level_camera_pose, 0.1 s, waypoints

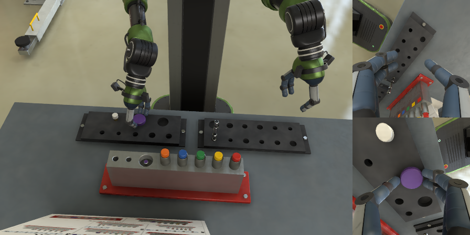R -126 826 684, 1 100 2, 40 -2 91, 42, tips 0 -30 145, 12 28 146, -12 29 146. L 344 674 629, 0 100 0, 43 0 -90, 50, tips 0 34 146, 12 -33 147, -12 -33 147. Base. Camera 861, 0 77 64, 100 0 0
R469706421501600502540498591042t500500500i500500500m500500500 L586668407500600500543500410050t500500500i500500500m500500500 B500500500

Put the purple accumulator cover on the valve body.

R469707421501600503540497591024t500508499i500493499m500494500 B501499500
